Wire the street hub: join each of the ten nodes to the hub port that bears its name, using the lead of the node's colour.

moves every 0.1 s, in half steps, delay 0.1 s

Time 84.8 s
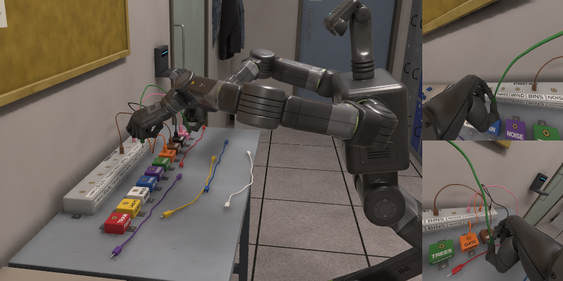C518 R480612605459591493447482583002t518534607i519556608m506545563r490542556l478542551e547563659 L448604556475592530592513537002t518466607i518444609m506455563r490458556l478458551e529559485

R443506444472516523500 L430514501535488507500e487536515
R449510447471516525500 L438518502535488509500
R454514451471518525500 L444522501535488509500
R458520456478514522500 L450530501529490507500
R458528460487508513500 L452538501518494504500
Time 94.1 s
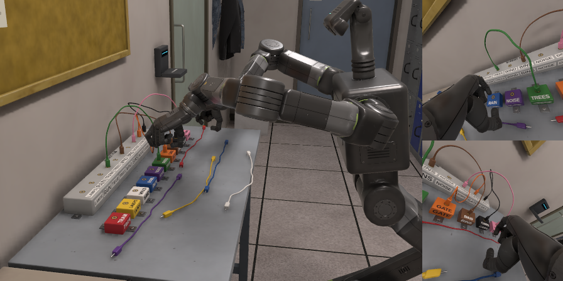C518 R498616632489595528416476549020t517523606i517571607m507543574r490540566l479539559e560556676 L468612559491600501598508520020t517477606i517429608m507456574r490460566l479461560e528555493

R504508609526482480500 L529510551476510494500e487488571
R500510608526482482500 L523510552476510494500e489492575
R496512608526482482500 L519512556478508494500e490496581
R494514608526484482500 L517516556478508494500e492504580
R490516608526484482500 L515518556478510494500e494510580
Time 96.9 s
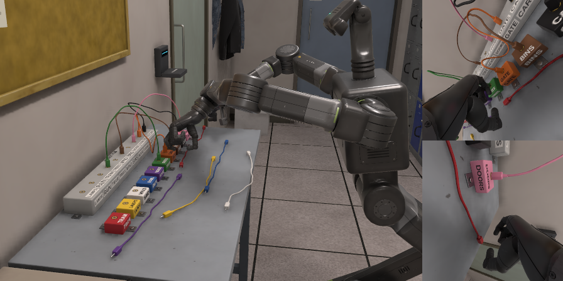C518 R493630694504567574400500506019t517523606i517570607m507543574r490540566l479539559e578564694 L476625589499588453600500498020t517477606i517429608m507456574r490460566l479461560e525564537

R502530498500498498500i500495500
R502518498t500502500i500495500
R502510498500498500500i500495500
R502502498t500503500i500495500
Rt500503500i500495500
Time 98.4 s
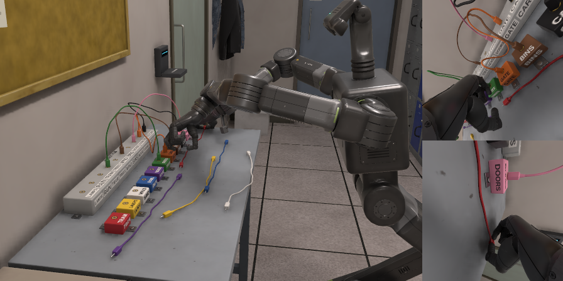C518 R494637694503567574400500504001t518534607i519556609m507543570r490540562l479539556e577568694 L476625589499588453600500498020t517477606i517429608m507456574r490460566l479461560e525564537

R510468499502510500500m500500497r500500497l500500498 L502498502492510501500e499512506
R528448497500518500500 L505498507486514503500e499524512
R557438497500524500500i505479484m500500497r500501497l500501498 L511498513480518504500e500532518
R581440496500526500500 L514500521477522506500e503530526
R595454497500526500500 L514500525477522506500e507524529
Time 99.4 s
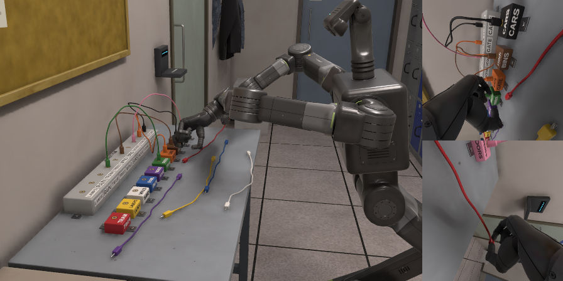C518 R526622693528567568407500538002t518534607i518556609m507544563r490542556l478541552e591563700 L480626597477570432595501469020t517477606i517429608m507456574r490460566l479461560e527574545

R538524498 L505510507e503528510
R520522498500504500500 L504508502
hold
hold
hold
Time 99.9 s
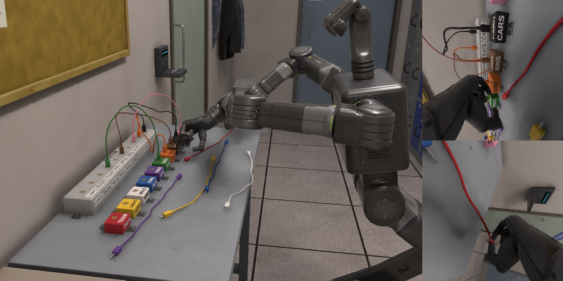C518 R534627693533567567410500544002t518534607i518556609m507544563r490543556l478542551e593566701 L480628599474567430594500465020t517477606i517429608m507456574r490460566l479461560e527580547

L502516504502510500500t500498500i500503499e498520496
L501534510502518500500t501496500i501506499e497540490
L503540508500522500500i501505500e496548482
L502530504500520500500t501496500i501505500e496542480
L502518500500514500500i500505500e498532484
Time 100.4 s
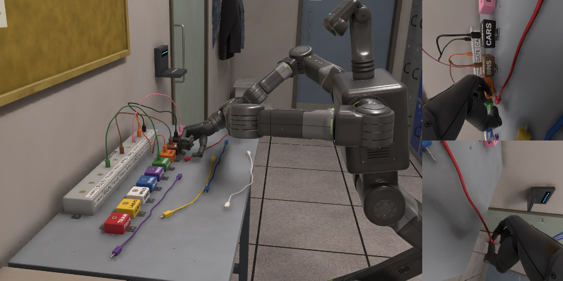C518 R533627693533567567410500544002t518534607i518556609m507545563r490543556l478542551e593566701 L480635601466567434589500454014t517474606i518434608m507456574r490460566l479461560e527586545

L502510498t500498500i500505500e501522494
Lt500498500i501505500e502512500
Lt500497500i501505500
Lt500496500i501505500
Lt500496500i500505500e502512500
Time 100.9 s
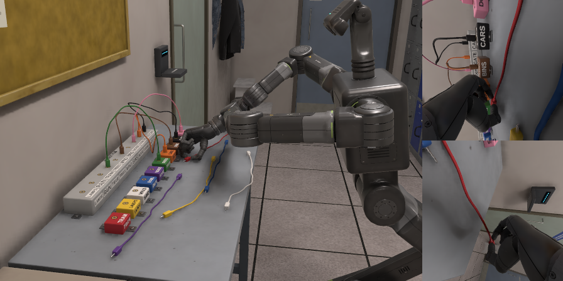C518 R534627693533567567410500544002t518534607i518556609m507545563r490543556l478542551e593565701 L480637601463567436587500450006t518470606i519442608m507456574r490460566l479461560e526590542

Lt500496500i500505500
Lt500497498i500504497
Lt501489494i502511492m500500498r500500498l500500498
Lt502482489i504517487m500500497r500500497
Lt503481489i503519486m500500497l501500497
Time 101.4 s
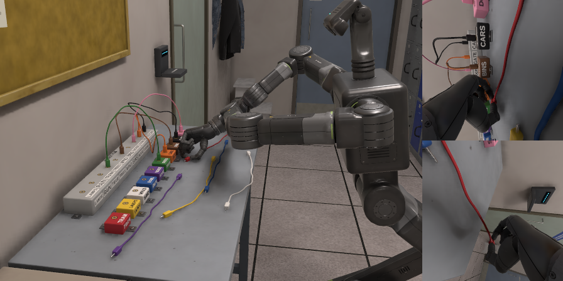C518 R534627693533567567410500544002t518534607i518556609m507545563r490543556l478542551e593565701 L480637601463567436587500450001t517466606i522444608m507456573r490460565l479461559e526592542

Lt503480488i501520485m500500497r500500497
Li503521485m500500497r500500497l501500498
Lm500500497l500500498
Lm500500497r500500497l500500498
hold
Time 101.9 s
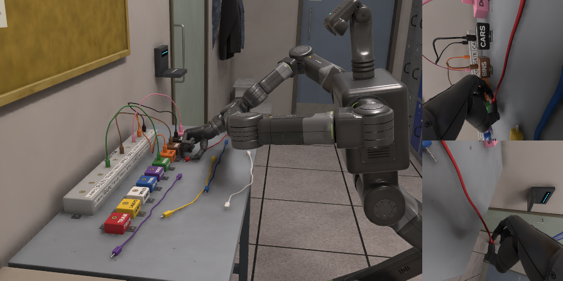C518 R534627693533567567410500544002t518534607i518556609m507545563r490543556l478542551e593565701 L480637601463567436587500450001t518466607i519444609m507456567r490460560l479461554e526592542

R502498498498500502500 L500498498504498500500m500500497r500499497l500499498
R502496498495504508500 L500494496510496501500
R502494498492510517500 L501488494518492500500
R500492496490516525500 L501480492526488500500m500499498r499499498l500499498
R501492494485520529500 L501476492532484501500
R499490492485520531500t502520487i505478483m500501500 L501476488534482501500
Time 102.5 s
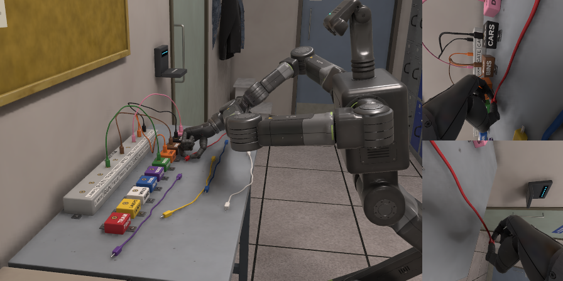C518 R533627692529573561413493549002t518534607i518556609m507544563r490543556l478542551e595566702 L480635601466574442589505455001t518466607i519444609m507456564r490459557l479459552e526592539

R497490492485520531500 L503476488534482501500r500498499
R495488489485520531500 L503478486534484501500
R493488485485520531500 L504478484532484501500
R494486483485520529500 L504478482532484501500
R492486481485520529500 L504476480534484501500e495506465
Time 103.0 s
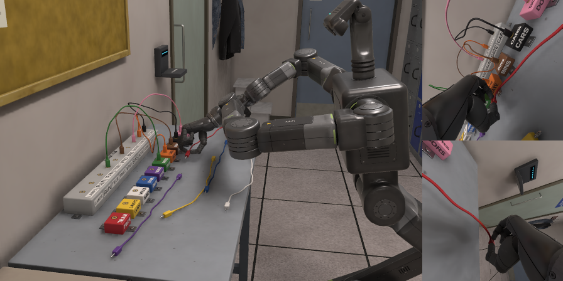C518 R532625690517587546427479565002t518534607i519556609m507545563r490543556l478542551e598568703 L481631599473588462595517472002t518466607i519444609m507455563r490457556l478459551e524594531

R490486479483520531500 L504478478534484501500e495506463
R490486477485520531500 L504478478534484501500
R488484477485520531500 L506480478532484501500
R488484475485520531500 L506478478532484501500
R487484473485520531500 L506480476534484501500
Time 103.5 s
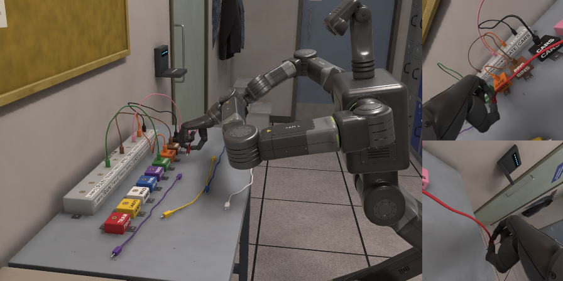C518 R528623684500595533447472580002t518534607i519556609m507545563r490543556l478542551e597569703 L481626595476596485597523492002t518466607i519444609m507455563r490457556l478459551e523597521

R487484471485520531500 L506480474534484501500
R485484470485520531500e482492494 L507482473532484501500
R485484470483520531500 L507480473532482501500
R485484468485520531500 L507482473534482499500
R485482466485518531500 L509482473534484501500e510520463
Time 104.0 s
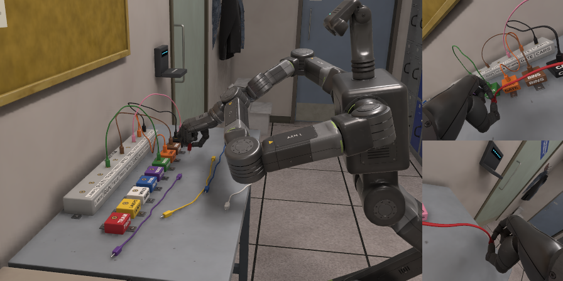C518 R523619677479595521470473591002t518534607i519556609m507545563r490543556l478542551e593568701 L483621590476596510596523513002t518466607i519444609m507455563r490457556l478459551e524603512

R485484466485520529500 L509484471534484501500e510520463
R483484464483520529500 L509484473532484501500i505521483
R481486464485520531500 L509486473532484501500
R481484464485520531500 L509486473532484501500
R483484464485520531500e466490481 L509486471534484501500
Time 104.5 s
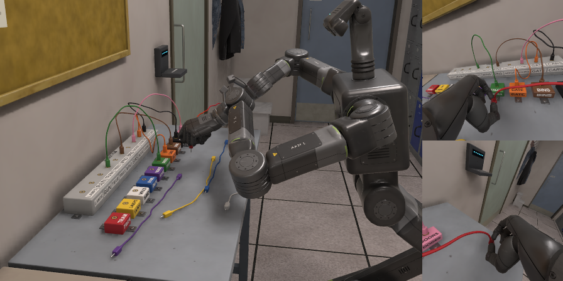C518 R517615668455588515495481598002t518534607i519556609m507545563r490543556l478542551e584568698 L484617584471589536593516534002t518466607i518444609m507455563r490457556l478459551e527611502

R483484464485520531500e466474477 L509486471534484501500
R481484464485518531500e464472472 L509488471534484501500
R476484456485516527500e457466466 L509486469530486501500
R465480442490512519500e441450446 L512486459520490500500e512518483
R453468425495508512500e433426423 L513476451512494501500e514498457
